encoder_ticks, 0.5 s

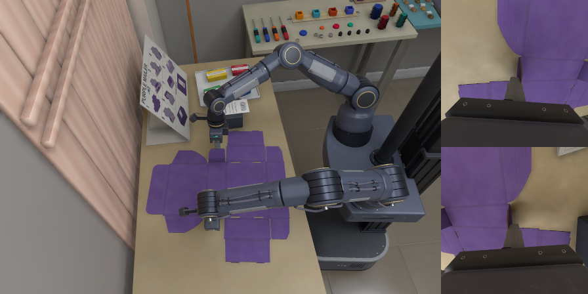R joints -5 62 25 54 -30 72 28, 621 -23 869, 0 23 -97, 1 -97 -23, 0. L joints 9 50 2 55 -8 73 -5, 618 272 868, 0 -23 -97, 1 -97 23, 0. Torso joints 440. Base. Camera 525 707 1928, 7 -57 -82, -100 -4 -5
1996,2750,2334,2660,1706,2865,2365,0,2150,2620,2067,2678,1952,2882,1991,0,440,0,0,2048

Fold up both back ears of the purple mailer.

1935,2835,2321,2613,1709,2818,2407,0,2103,2657,2072,2738,1960,2792,2050,0,440,0,0,2048
